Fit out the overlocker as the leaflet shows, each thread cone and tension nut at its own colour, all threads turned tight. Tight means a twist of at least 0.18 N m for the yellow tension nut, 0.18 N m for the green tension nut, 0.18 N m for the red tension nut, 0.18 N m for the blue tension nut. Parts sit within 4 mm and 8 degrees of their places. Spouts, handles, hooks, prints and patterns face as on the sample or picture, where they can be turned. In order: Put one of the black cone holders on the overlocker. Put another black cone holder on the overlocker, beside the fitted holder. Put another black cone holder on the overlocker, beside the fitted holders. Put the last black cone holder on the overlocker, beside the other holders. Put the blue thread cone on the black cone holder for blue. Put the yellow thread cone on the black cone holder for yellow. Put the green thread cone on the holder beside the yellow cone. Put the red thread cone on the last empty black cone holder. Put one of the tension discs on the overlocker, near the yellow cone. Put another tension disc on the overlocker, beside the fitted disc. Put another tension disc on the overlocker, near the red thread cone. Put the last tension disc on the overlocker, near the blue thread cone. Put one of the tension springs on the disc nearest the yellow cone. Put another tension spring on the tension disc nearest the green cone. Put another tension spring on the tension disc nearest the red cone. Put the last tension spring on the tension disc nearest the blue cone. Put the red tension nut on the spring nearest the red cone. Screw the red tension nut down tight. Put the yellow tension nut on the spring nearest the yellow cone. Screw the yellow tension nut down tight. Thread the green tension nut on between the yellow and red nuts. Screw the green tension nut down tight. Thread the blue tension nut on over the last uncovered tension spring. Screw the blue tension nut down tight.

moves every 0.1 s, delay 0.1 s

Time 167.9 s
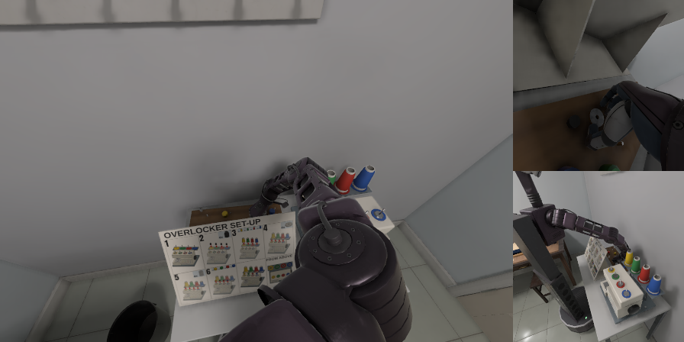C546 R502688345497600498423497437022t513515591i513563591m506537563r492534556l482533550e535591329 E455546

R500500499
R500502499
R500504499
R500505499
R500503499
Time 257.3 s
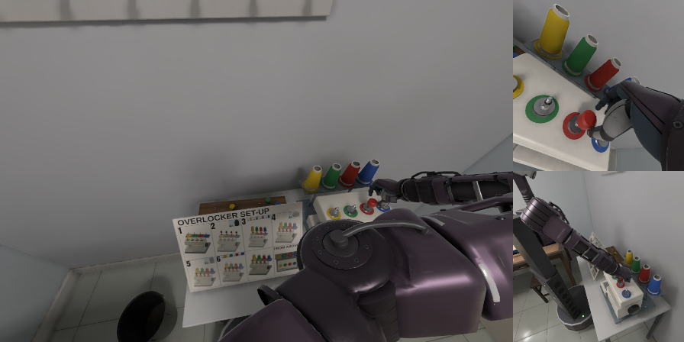C546 R600628336500600500498500600023t506513604i513560605m506536562r492534556l482533550e597532271 E455546

R478499487t509506500
R492500476t507509500
R511500480t502503500
R523500492t499500500
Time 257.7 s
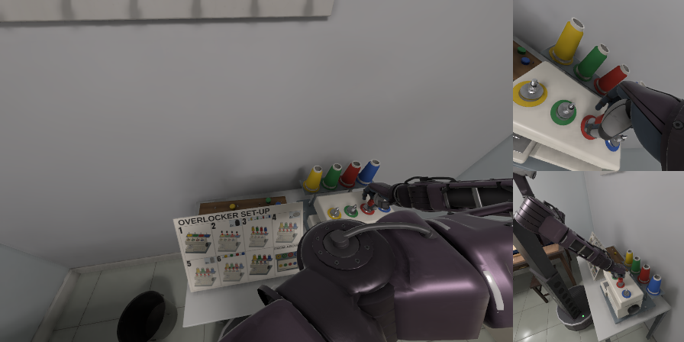C546 R597628330500600500498500600016t514519605i513560605m506536562r492534556l482533550e598532265 E455546

R528500498
R529500495
R519500493i499493499
Ri500494499
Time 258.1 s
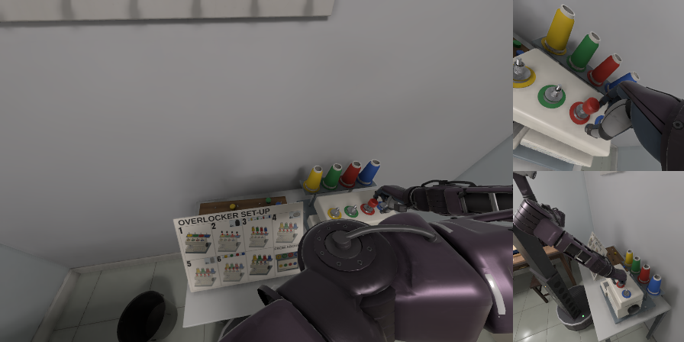C546 R606628329499600500498500600017t513518604i513561605m506536562r492534556l482533550e598533264 E455546

Ri500499500
hold
hold
hold
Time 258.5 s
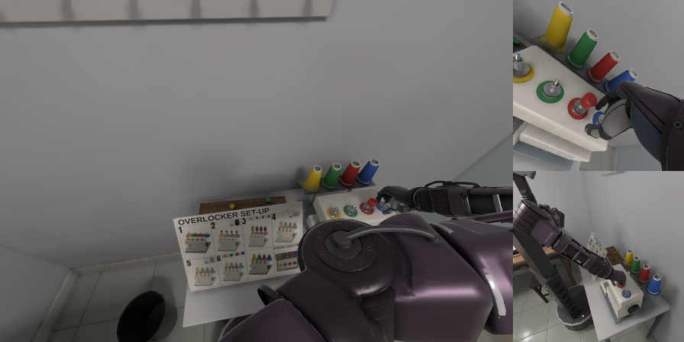C546 R607628329500600500498500600018t513518605i513560605m506536562r492534556l482533550e598533264 E455546

R499499516
R496498530
R487498527
R477499510
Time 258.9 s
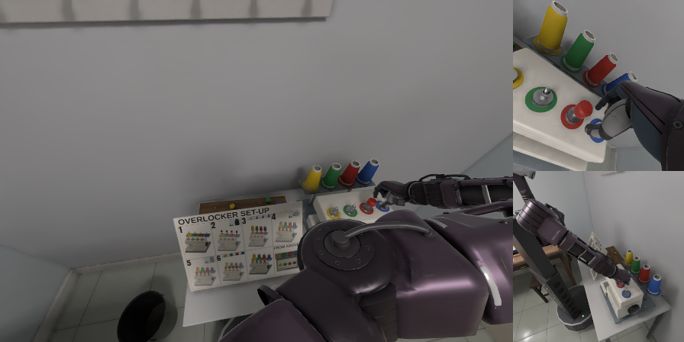C546 R605628337500600500498500600018t513518605i513560605m506536562r492534556l482533550e598533271 E455546

R471499501
R469499499
R475499489t508505500
R487499477t509509500
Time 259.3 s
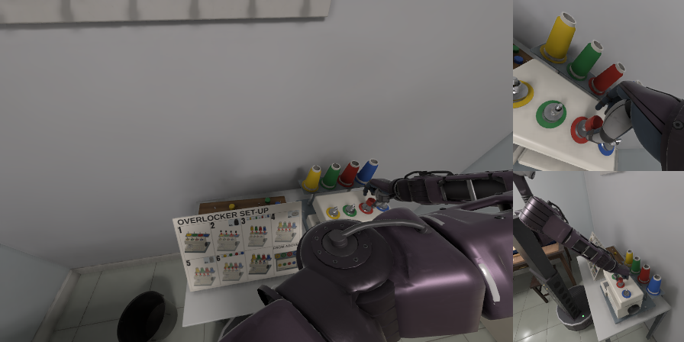C546 R596628336500600500498500600021t511515605i513560605m506536562r492534556l482533550e597532271 E455546

R507500479t503505500
R521500491t500501500
R528500497
R529500498
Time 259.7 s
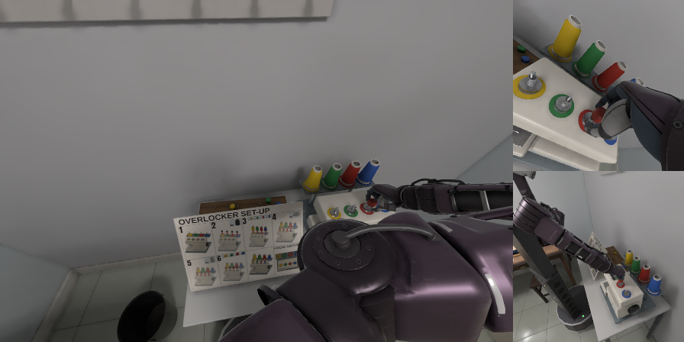C546 R601628331499600500498500600020t514519605i513566606m506536562r492534556l482533550e599533265 E455546

R520500510t499499500i499494499
R506499524i500494499
R489499523i500499500
R477500509
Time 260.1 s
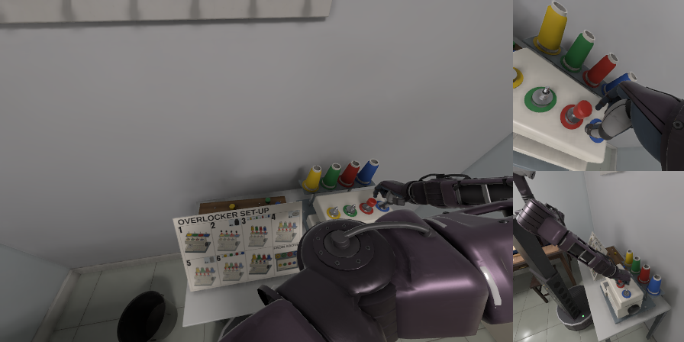C546 R604628337500600500498500600018t512517605i513560605m506536562r492534556l482533550e597533271 E455546

R470499502
R469499500
R476499489t508506500
R488500477t508510500
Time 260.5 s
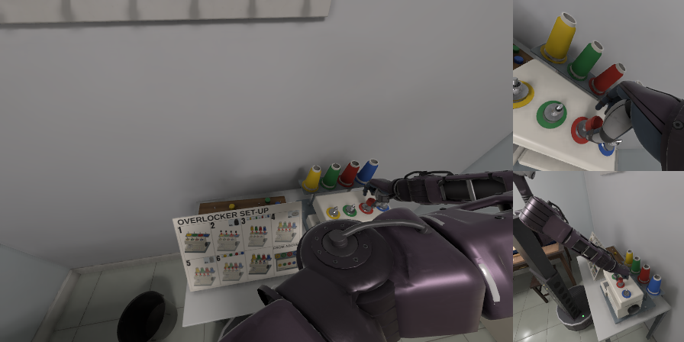C546 R596628336500600500498500600021t511515605i513561606m506536562r492534556l482533550e597532271 E455546

R507500478t503505500
R521499491t500501500
R528500498t498499500
R529500498
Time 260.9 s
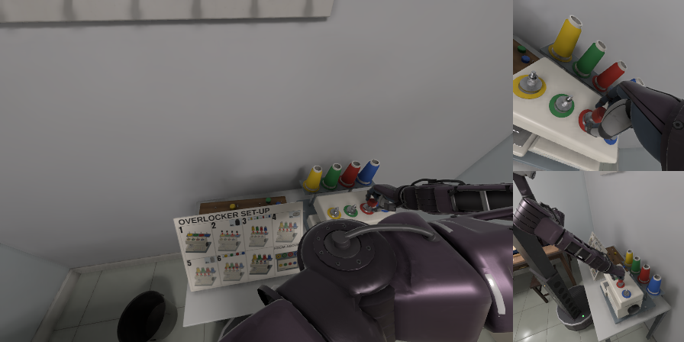C546 R602628331500600500498500600019t513519605i513566606m506536562r492534556l482533550e599533265 E455546

R520500510t499499500i499494499
R506499524i500494499
R489499523i500499500
R476500510
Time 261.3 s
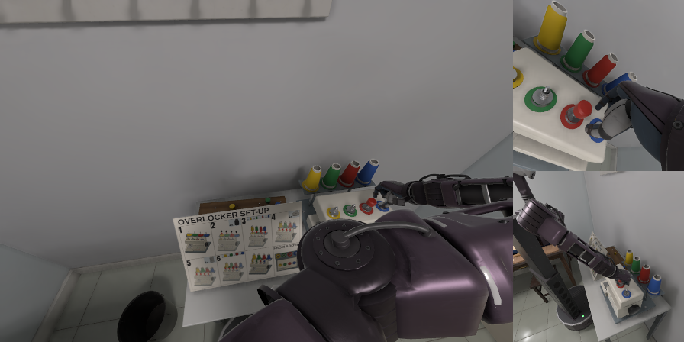C546 R605628337499600500498500600017t513518605i513560605m506536562r492534556l482533550e597533271 E455546

R470499502
R469499500
R476499489t509505500
R488500477t509509500
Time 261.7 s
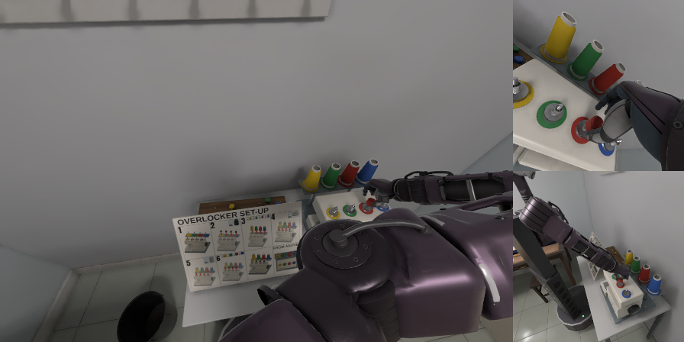C546 R596628336500600500498500600021t511515605i513561606m506536562r492534556l482533550e597532271 E455546

R507500479t503505500
R521500490t500501500
R528500497
R529500498t498499500
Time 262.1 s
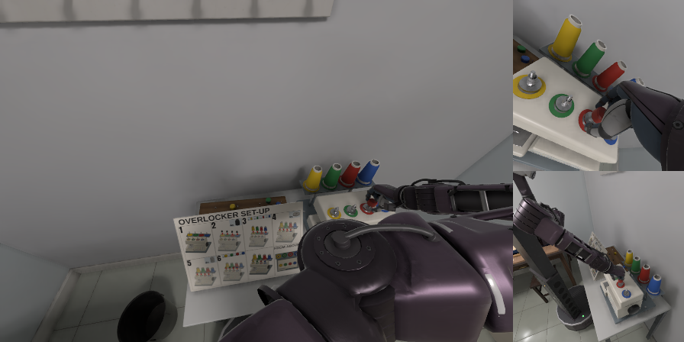C546 R601628331499600500498500600020t514519605i513566606m506536562r492534556l482533550e599533265 E455546

R520500510i499493499
R506499525
R488499523i500499500
R476500509
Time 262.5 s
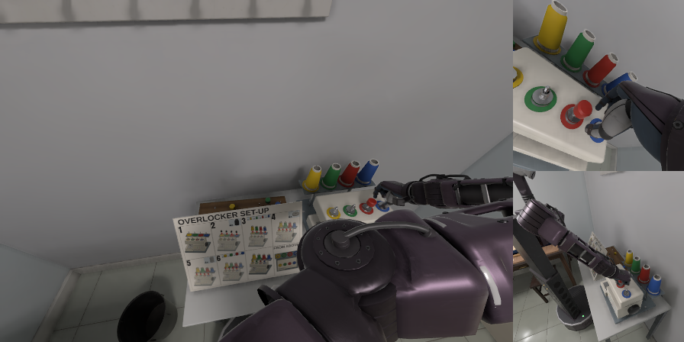C546 R605628337499600500498500600017t512518605i512560605m506536562r492534556l482533550e597534271 E455546

R470499501
R469499500t505501500
R476499489t509505500
R489500477t509509500
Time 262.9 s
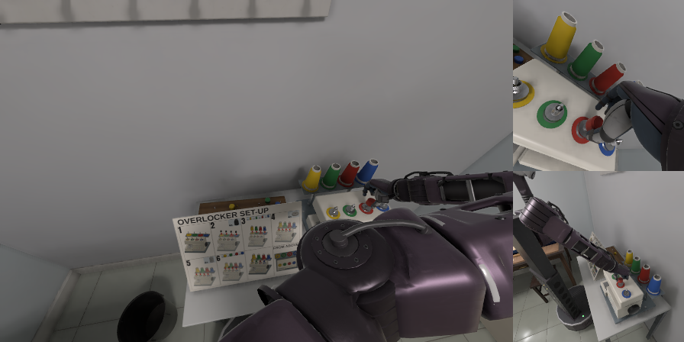C546 R596628336500600500498500600021t511515605i513561606m506536562r492534556l482533550e597532271 E455546

R508500479t503504500
R521499491t499501500
R527500498
R529501498
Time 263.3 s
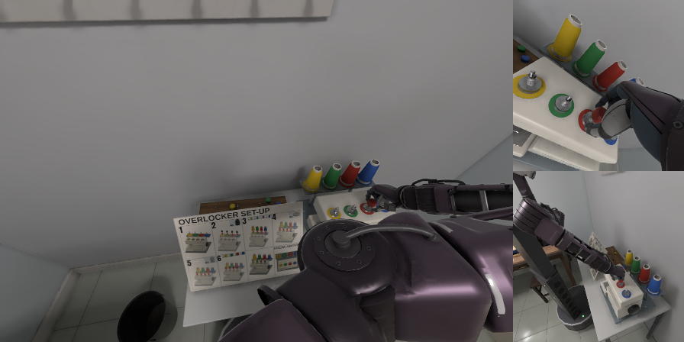C546 R602628331500600500498500600020t513519605i513566606m506536562r492534556l482533550e599533265 E455546

R520500509i499494499
R506499524i500494499
R488499523i500499500
R476500510
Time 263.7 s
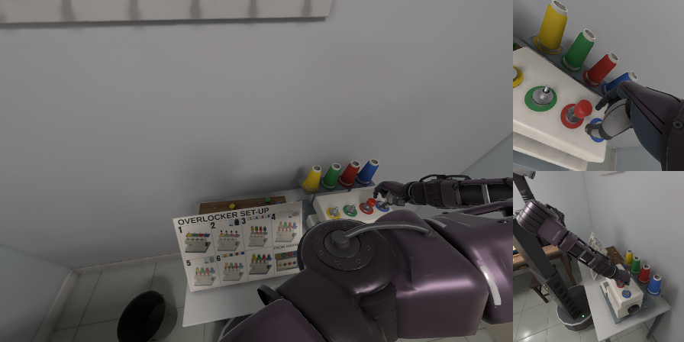C546 R604628337500600500498500600017t511518605i513560605m506536562r492534556l482533550e598534271 E455546

R470499502
R469499500
R476499489t509505500
R488499477t509509500
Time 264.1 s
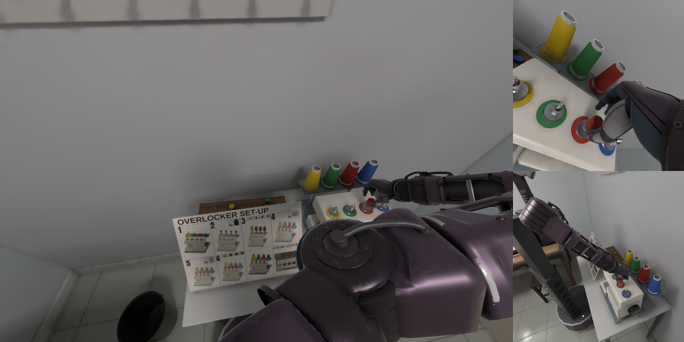C546 R596628336500600500498500600021t511515605i513561606m506536562r492534556l482533550e597533271 E455546

R507500479t504505500
R520500490t500501500
R527500497t498499500
R529500495
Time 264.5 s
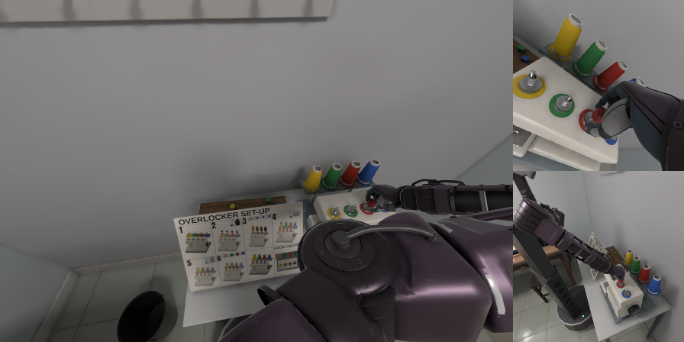C546 R601628331499600500498500600020t514519605i513566606m506536562r492534556l482533550e599533265 E455546

R521500493i499493499
Ri500493499
Ri500498500
Ri500501500
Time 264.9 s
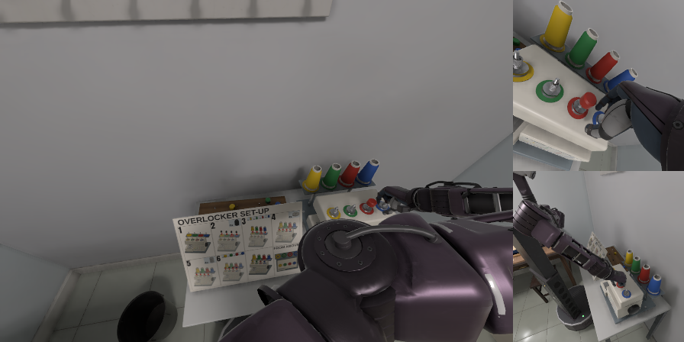C546 R607628329500600500498500600017t513518605i513560605m506536562r492534556l482533550e598533264 E455546

Ri500501500
hold
R499499502
R499499517
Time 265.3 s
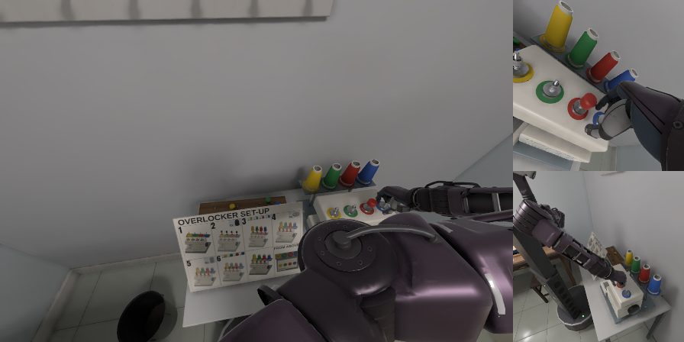C546 R607628329500600500498500600018t513518605i513561605m506536562r492534556l482533550e598533264 E455546

R496499530
R487500525
R477500509
R471499500
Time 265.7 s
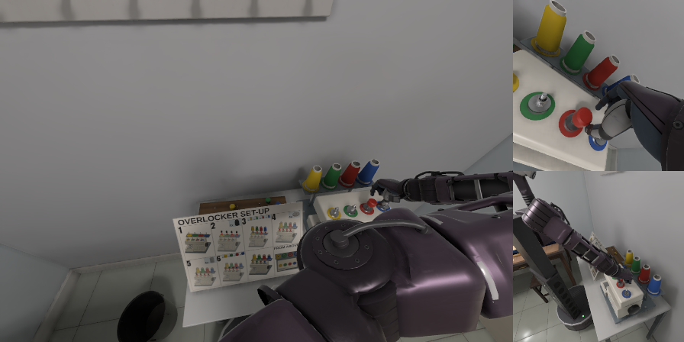C546 R603628336500600500498500600019t508517604i513561605m506536562r492534556l482533550e597533271 E455546

R469498500
R475499489t509505500
R487499477t509509500
R507500479t504505500
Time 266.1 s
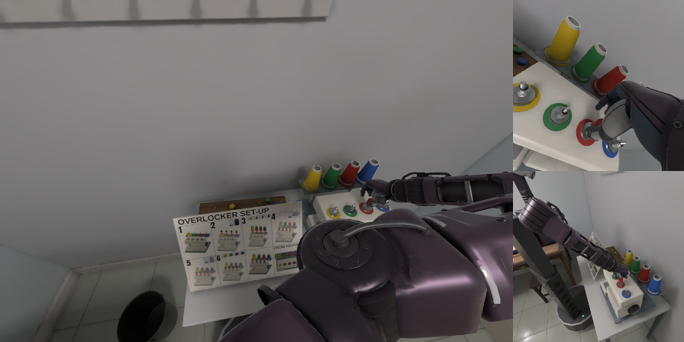C546 R596628331500600500498500600018t514518604i513561605m506536562r492534556l482533550e598533267 E455546

R521499490t500501500
R528500497
R529501498t498499500
R520500510i499493499
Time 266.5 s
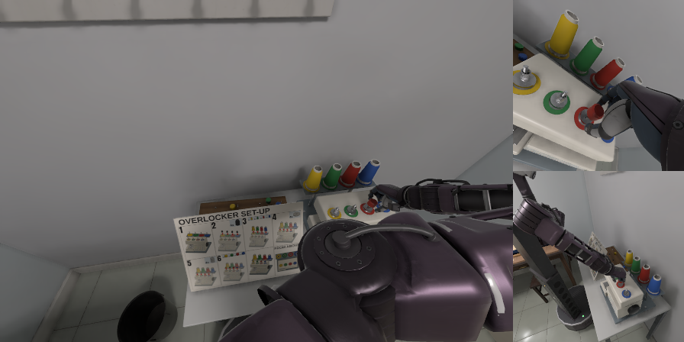C546 R605628330500600500498500600019t513518605i513565606m506536562r492534556l482533550e599533265 E455546

R506499525
R488499523i500499500
R476500509
R470499501
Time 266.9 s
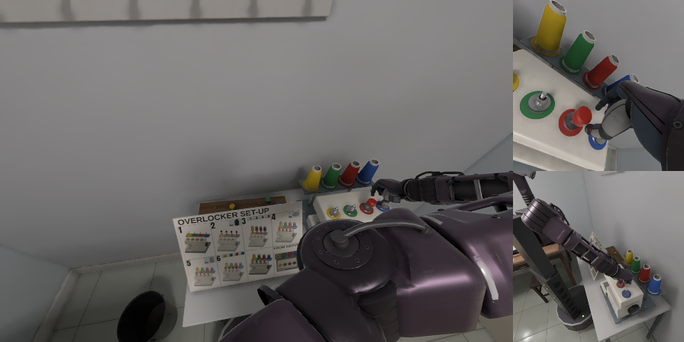C546 R603628336500600500498500600019t508517604i512560605m506536562r492534556l482533550e597533271 E455546

R469499500
R475499489t509505500
R487499477t510509500
R507500479t504505500
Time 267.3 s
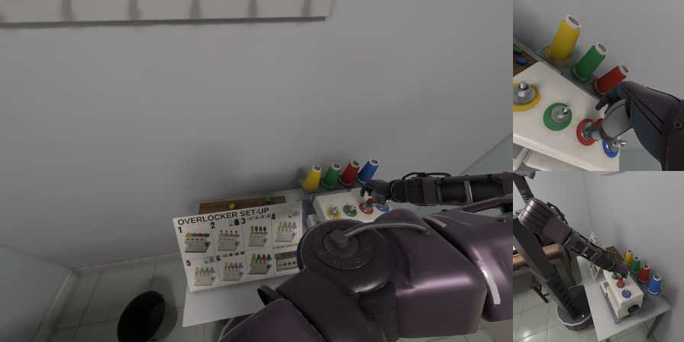C546 R596628333500600500498500600018t513517604i512561605m506536562r492534556l482533550e598533267 E455546

R521500491t500501500
R528500498
R530500498t498499500
R524500510
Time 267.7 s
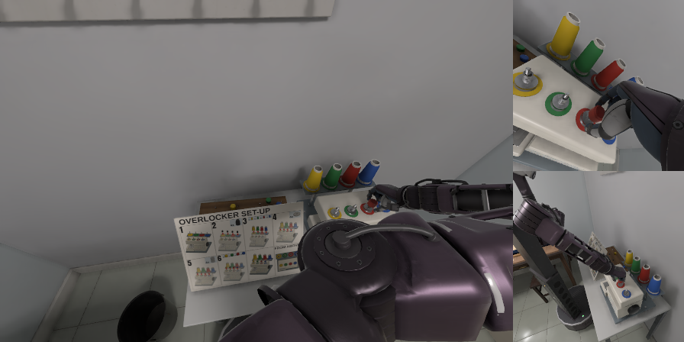C546 R605628330500600500498500600020t513519605i513565606m506536562r492534556l482533550e599533265 E455546

R508500524i499494499
R488499522i500498500
R476499509
R470499501i501500500
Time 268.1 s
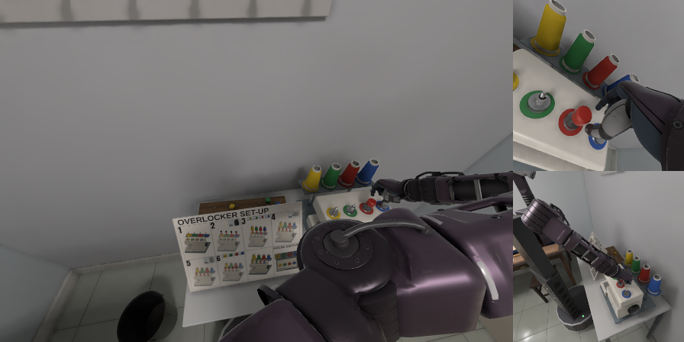C546 R603628336500600500498500600018t508517604i512560605m506536562r492534556l482533550e597533271 E455546

R469499500t505501500
R474499488t512501501
R484499476t516507501i500501500
R505499479t510507500
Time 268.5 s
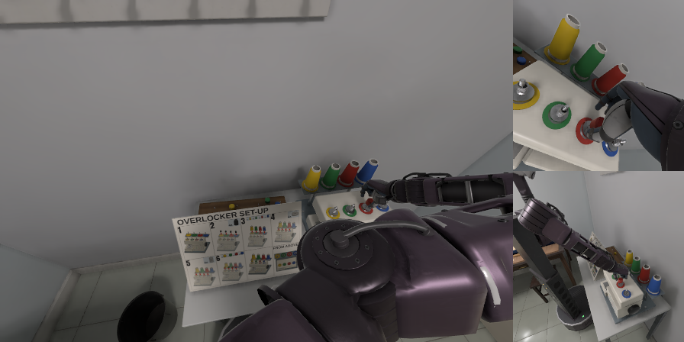C546 R596628333500600500498500600019t513517605i513560605m506536562r492534556l482533550e598533267 E455546

R521500492t501502500
R529500498t497500500
R528501497i499498500
R511501501i499494500
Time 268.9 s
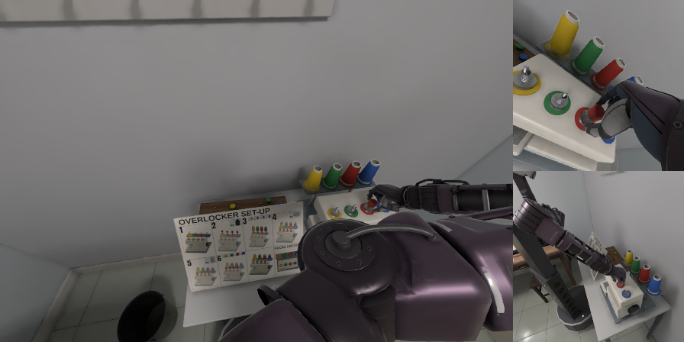C546 R604629330500600500498500600019t513519605i513565606m506536562r492534556l482533550e599533265 E455546

R489500510i499493500
R482500513i500498500
R488500508
hold
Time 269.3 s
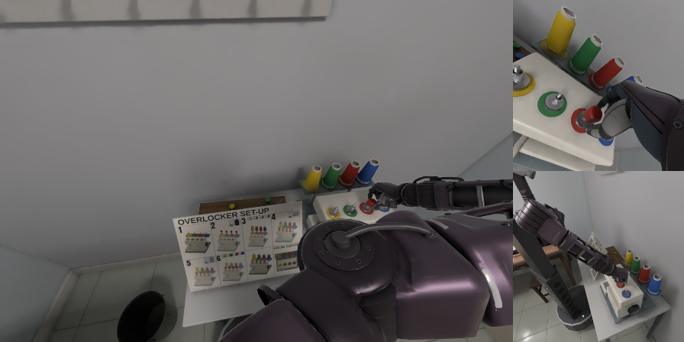C546 R601629333500600500498500600017t513518605i513560606m506536562r492534556l482533550e598534268 E455546

Ri500501500
hold
hold
Rt500505500i500494500
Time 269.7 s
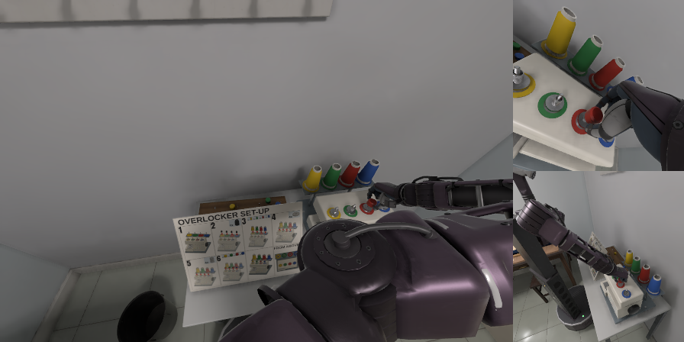C546 R601629333500600500498500600017t513518605i513561606m506536562r492534556l482533550e598534268 E455546

hold
Rt500505500i500494500
Rt500502499i500497499
Rt501513497i502487496m500500499r500500499l500500499
Rt502524492i504476491m500500498r500500497l500500498
Rt503532487i505470486m500500497l501500498
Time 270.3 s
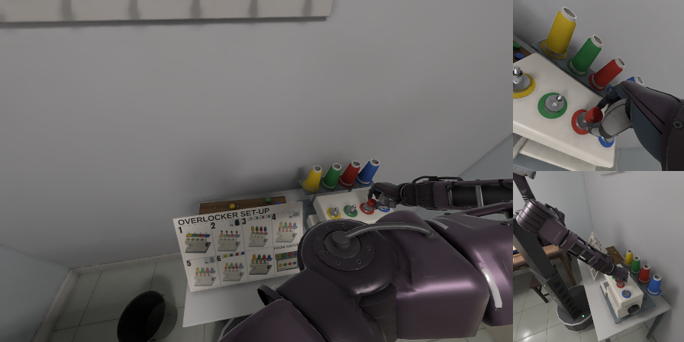C546 R601629333500600500498500600012t513521605i513556605m506536562r492534555l482533550e598534268 E455546

R498499500t503531487l501500498
R498499500500502500500i504470486m500500497r500500498l501501498
R498499501500513500500r500500498
R498499501500524500500m500500497r500500498l500500498e500500500
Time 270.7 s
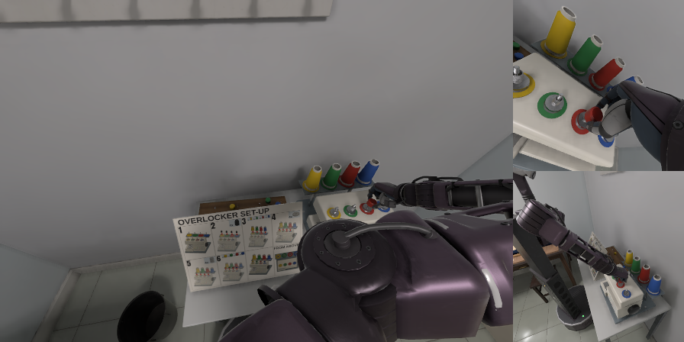C546 R601629333500600500500500600010t513523604i513555605m506536558r492534552l483533547e598534268 E455546

R498499500500532499500
R499499500500534499500i505471486m500500497r500500498l500500498
R499499500500535500500t508531487r500500498e500503508
R500499500500535500500
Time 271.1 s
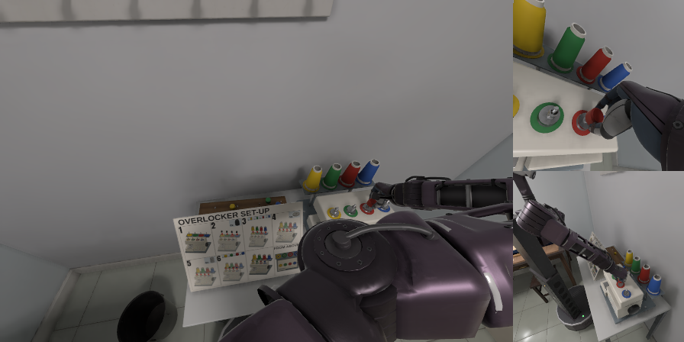C546 R601629333500600500539500592010t506523604i514554605m506536555r492534550l482533545e599535268 E455546

R500499499500535500500t513531487i504472487m500501498r500501498l500501498
R500499499499534499500
R499499499499527499500t515531487i504473487
R499499499499519499500
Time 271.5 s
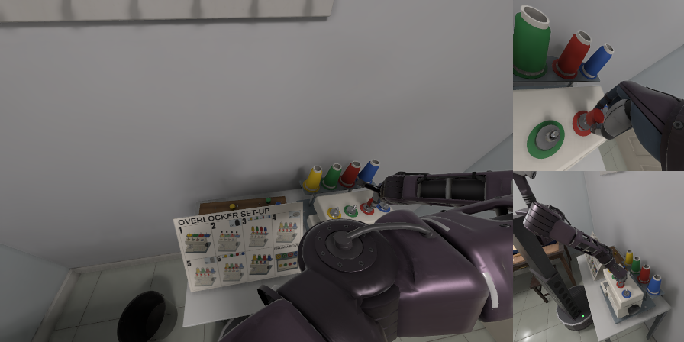C546 R601629333500600500575500566010t505523604i514553605m506537553r492534548l482534543e598537273 E455546

R499499499500513500500t517531487m500501500r499501499l500501500
R499499499500512500500
R499499499500512500500
R499499499500512500500t517532486i504474487r500501500
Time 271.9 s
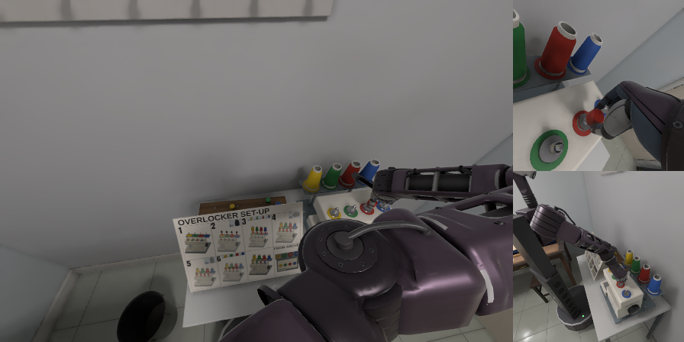C546 R601629333500600500586500552010t506523604i514553605m506538553r491535547l482535543e598538275 E455546

R499499499500496500500
Rt518532485
hold
hold
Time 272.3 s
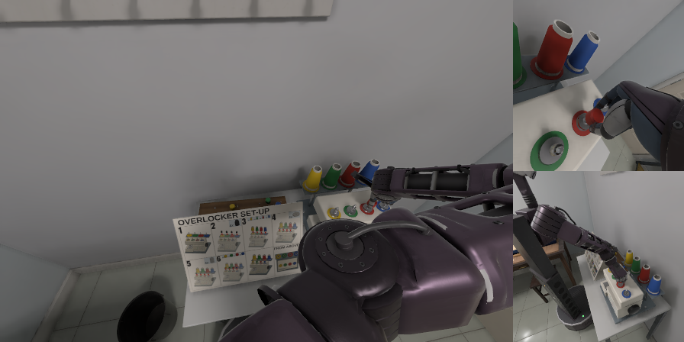C546 R601629333500600500585500553011t508523604i515554605m506538553r492536547l482535543e598538275 E455546

R498499501t517532485i504473487
Rt510519494i501484494
Rt501502500i500498500
R498499500500500500500t500498500i501502500
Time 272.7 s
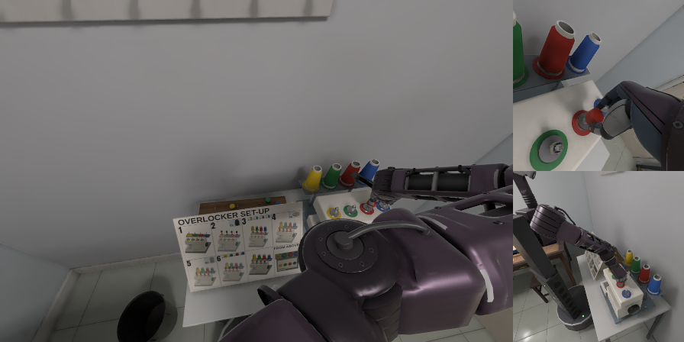C546 R601629333500600500584500554011t508522604i514554605m506538553r492536547l482535543e598538275 E455546

R498499500500499500500t501497500i501504500
R498500500500498500500t502491500i500509500m500499502r500500501l500500501
R499500500t504484500i499519500m500499505l500498502
R498496500t504487500i499514500m500498506r500498505l501498505
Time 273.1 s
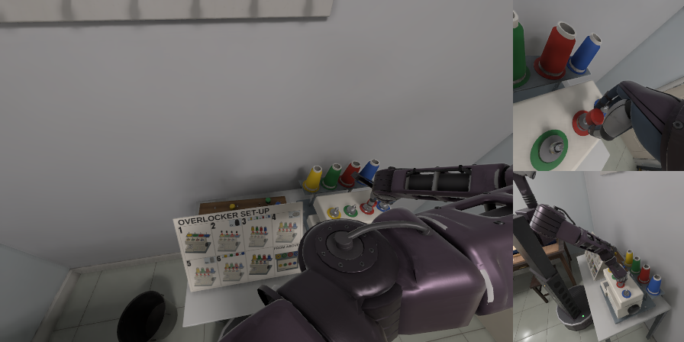C546 R601629334500600500584500555020t509516604i515560605m506538554r492536548l482535543e598538275 E455546

R497488501500501500500t503494500i498508500m500499506r500499503l500499503
R491479503i499500500m500500505r500497504l500500502
R481473506500497500500t501501500i499499500r500499503l500500501
R468473509500491500500
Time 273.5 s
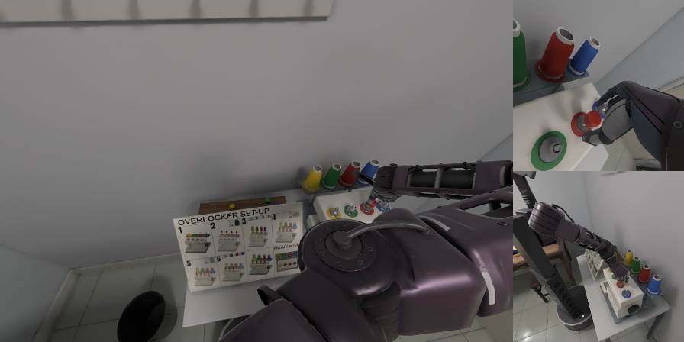C546 R599624334500600500584500555034t512507604i513571606m506536561r492533552l482534547e597534274 E455546

R457477512500484500500l500500501
R450483513499481500500r500500502l500500501
R448488512499479500500l500500501
R447494511500479500500
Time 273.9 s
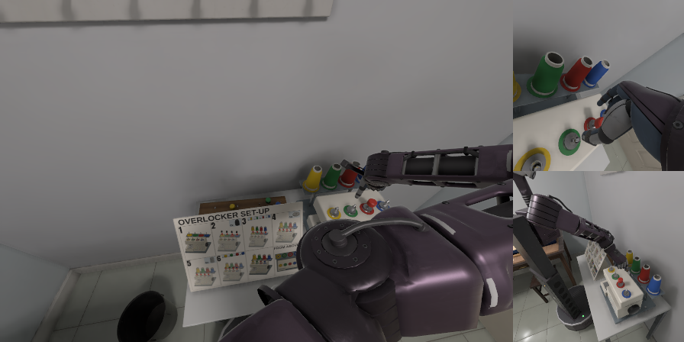C546 R584616339500600500571500570034t512507604i513571606m506537562r492533555l481534548e596531277 E455546

R447498510500478500500r500501501l501500501
R444502510500478500500l501499501
R442506511500479500500
R441510512500480501500
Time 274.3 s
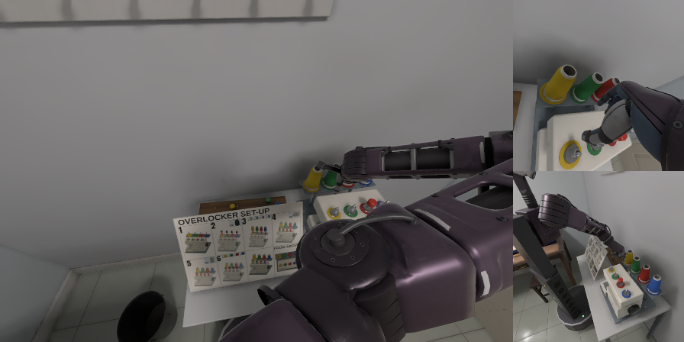C546 R561616343500600499546500589034t512507604i513571606m506537562r492534556l482533550e594534287 E455546

R441513512500481501500
R441516512500481500500
R441518512501482500500
R442520513501483500500
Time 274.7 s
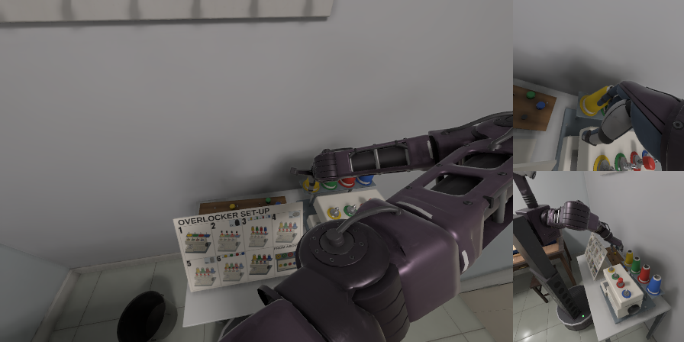C546 R540621348500600499523500597034t512507604i513571606m506537562r492534556l482533550e589544302 E455546

R443521513501483500500
R444523513501483500500
R446525513501483500500
R447527512500483501500
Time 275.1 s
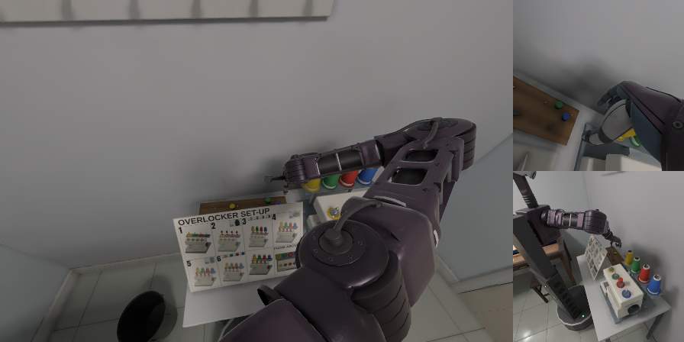C546 R521629352501600500503500600034t512507604i513571606m506537562r492534556l482533550e578556317 E455546

R448529512500482501500
R449532512500482500500
R451535512501482500500
R454538512500481500500e464527517
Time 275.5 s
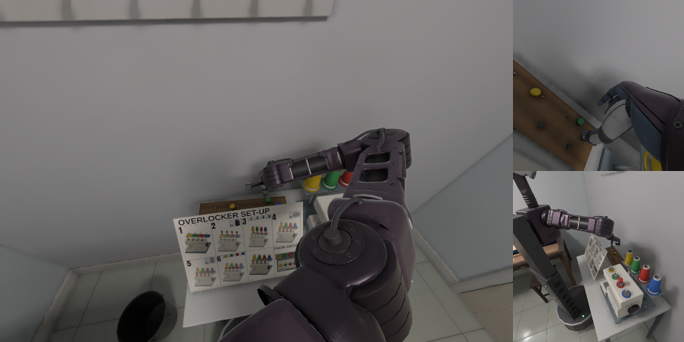C546 R502641357500600500480500598034t512507604i513571606m506537562r492534556l482533550e565568326 E455546

R457539511500480500500e464524514
R459539512500479500500
R461539510500479500500
R463539510500479501500
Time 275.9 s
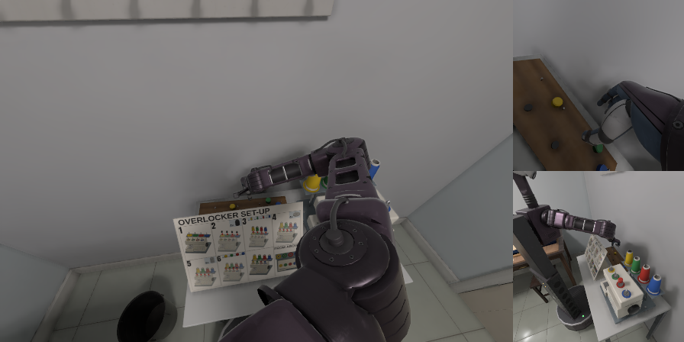C546 R486655362501600500456501590034t512507604i513571606m506537562r492534556l482533550e551577330 E455546

R465537509500479501500
R470534508501481500500
R477530507501485500500
R485522504501490500500
